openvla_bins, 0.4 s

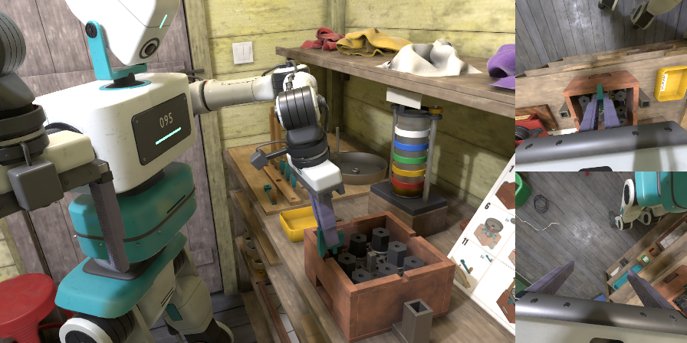R -212 133 403, 7 91 40, 61 -36 71, 128. L 135 122 700, 27 86 43, -27 -36 89, 11. Base. Camera 1403, -7 -92 -40

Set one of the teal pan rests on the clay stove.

128 128 128 128 128 128 255 129 135 131 128 128 128 0 128 128 128
